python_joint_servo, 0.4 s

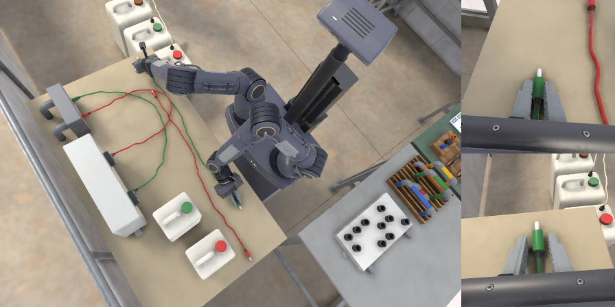R joints 2 59 -70 102 153 2 87, 333 -663 16, -2 -73 -68, -100 2 0, 27. L joints -56 63 -29 112 149 -57 152, 347 152 16, -3 73 -68, 100 4 0, 14. Torso joints 523. Base. Camera 650 204 1238, -31 -19 -93, -80 58 15
right.servo_j([0.042, 1.029, -1.224, 1.784, 2.679, 0.034, 1.525])
right.gripper.move(0.027)
left.servo_j([-0.979, 1.101, -0.514, 1.951, 2.608, -1.002, 2.654])
left.gripper.move(0.014)
torso.move(0.523)
base.move(0.000, 0.000, 0.000)

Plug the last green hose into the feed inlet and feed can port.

right.servo_j([0.035, 1.015, -1.226, 1.788, 2.672, 0.031, 1.519])
right.gripper.move(0.000)
left.servo_j([-0.982, 1.090, -0.515, 1.953, 2.607, -1.010, 2.650])
left.gripper.move(0.000)
